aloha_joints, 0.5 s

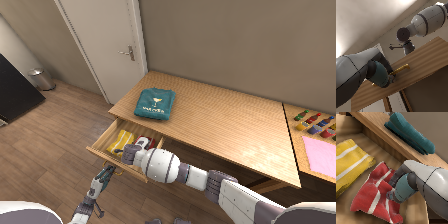R joints 31 5 -73 89 -14 -92 89, 483 172 707, 2 -2 -100, 95 -32 3, 21, tips 22 35 154, 30 77 155, 6 77 154. L joints -20 18 9 75 -14 72 33, 349 352 717, 88 -40 -25, -23 10 -97, 0, tips 21 -49 152, 28 -61 153, 7 -58 151. Torso joints 568. Base. Head 0 49. Camera 106 0 1546, 66 0 -75, 0 -100 0
[-0.357, 0.306, 0.164, 1.305, -0.253, 1.255, 0.581, 0.00, 0.021, -0.049, 0.152, 0.028, -0.061, 0.153, 0.007, -0.058, 0.151, 0.541, 0.096, -1.271, 1.560, -0.242, -1.605, 1.555, 0.18, 0.022, 0.035, 0.154, 0.030, 0.077, 0.155, 0.006, 0.077, 0.154, 0.568, 0.000, 0.000, 0.000, 0.001, 0.848]

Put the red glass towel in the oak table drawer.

[-0.365, 0.310, 0.165, 1.315, -0.253, 1.248, 0.584, 0.00, 0.025, -0.077, 0.140, 0.029, -0.047, 0.146, 0.007, -0.057, 0.150, 0.540, 0.096, -1.272, 1.559, -0.243, -1.604, 1.557, 0.01, 0.022, 0.045, 0.153, 0.030, 0.065, 0.154, 0.006, 0.068, 0.155, 0.568, 0.000, 0.000, 0.000, 0.001, 0.848]
